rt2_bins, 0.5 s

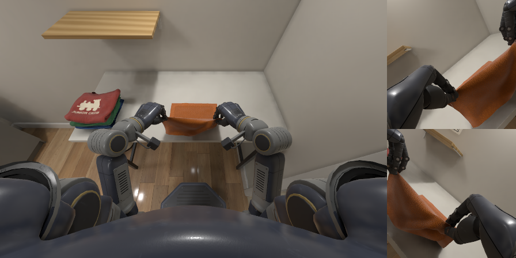R 397 -95 148, 35 25 -90, 84 33 42, 2, tips 13 36 125, 19 52 126, 5 53 127, -13 48 122, -28 49 109. L 398 120 148, 37 -23 -90, -86 29 -42, 0, tips 11 -45 124, 20 -47 125, 4 -60 127, -13 -48 122, -27 -49 109. Base. Head 0 60. Camera 94 1 585, 50 0 -86, 0 -100 0

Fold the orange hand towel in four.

0 129 128 128 128 127 128 255 128 128 128 128 128 128 128 128 128 128 128 128 128 128 128 129 128 128 128 127 128 255 128 128 128 128 128 128 128 128 128 128 128 128 128 128 128 94 134 127 128 128
